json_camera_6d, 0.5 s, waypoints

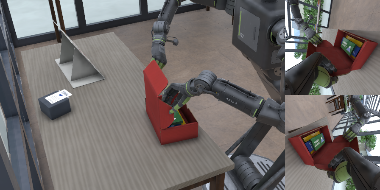R 44 -99 1599, -49 83 27, 38 48 -79, 8, tips 14 28 124, 21 49 125, 4 54 125, -13 62 121, -27 62 109. L 114 50 1354, -54 74 40, 10 53 -84, 12, tips 13 -25 125, 21 -51 126, 4 -55 126, -12 -64 121, -27 -63 110. Base. Camera 975, -7 -84 -54
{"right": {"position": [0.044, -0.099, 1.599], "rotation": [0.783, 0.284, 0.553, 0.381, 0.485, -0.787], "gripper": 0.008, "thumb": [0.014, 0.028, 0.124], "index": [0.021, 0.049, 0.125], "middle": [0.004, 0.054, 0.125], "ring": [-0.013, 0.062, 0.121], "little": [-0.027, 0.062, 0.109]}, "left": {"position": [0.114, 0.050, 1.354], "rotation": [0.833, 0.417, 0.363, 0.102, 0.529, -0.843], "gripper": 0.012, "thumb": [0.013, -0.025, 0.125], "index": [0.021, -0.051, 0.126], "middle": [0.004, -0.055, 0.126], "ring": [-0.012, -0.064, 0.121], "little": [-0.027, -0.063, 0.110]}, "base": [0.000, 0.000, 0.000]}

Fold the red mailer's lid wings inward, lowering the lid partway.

{"right": {"position": [0.064, -0.088, 1.588], "rotation": [0.822, 0.434, 0.367, 0.096, 0.531, -0.842], "gripper": 0.000, "thumb": [0.017, 0.046, 0.119], "index": [0.020, 0.038, 0.121], "middle": [0.005, 0.048, 0.122], "ring": [-0.012, 0.060, 0.120], "little": [-0.028, 0.060, 0.109]}, "left": {"position": [0.124, 0.043, 1.373], "rotation": [0.742, 0.328, 0.584, 0.398, 0.486, -0.778], "gripper": 0.000, "thumb": [0.016, -0.047, 0.119], "index": [0.020, -0.044, 0.121], "middle": [0.004, -0.048, 0.122], "ring": [-0.012, -0.062, 0.121], "little": [-0.027, -0.060, 0.109]}, "base": [0.000, 0.000, 0.000]}
